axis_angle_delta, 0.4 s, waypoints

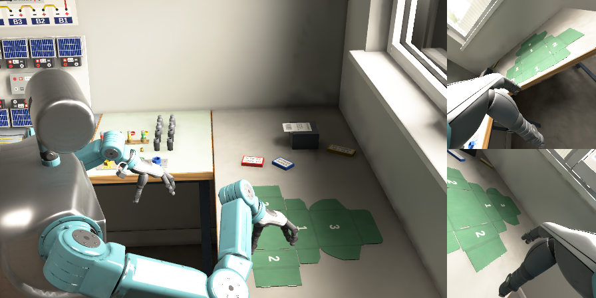R 563 -59 969, 0 0 -100, 100 0 0, 96, tips 15 -12 123, 21 106 124, 4 106 125. L 354 331 950, 0 0 -100, -100 0 0, 96, tips 15 12 123, 21 -106 124, 4 -106 125. Base. Camera 10 -1078 1898, 34 81 -48, 92 -39 -2

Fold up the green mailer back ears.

right position: 0.1 0.1 -0.1; rotation: -0.74 0.68 -0.02 0.1
left position: 0.1 0.1 -0.1; rotation: -0.74 0.67 0.01 0.1
base: 2.4 4.7 -2.7
